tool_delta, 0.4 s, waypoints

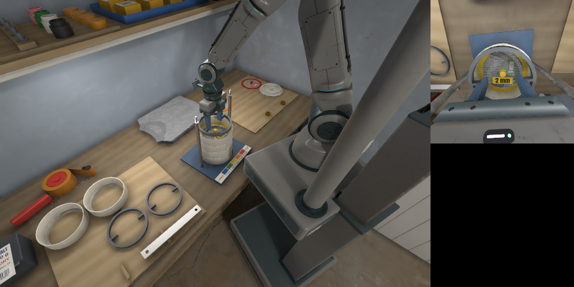R -19 532 625, 1 100 -1, 61 0 79, 63. Base. Camera 736, -2 73 69, 100 3 0

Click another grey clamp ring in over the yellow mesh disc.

R501501505500500500513
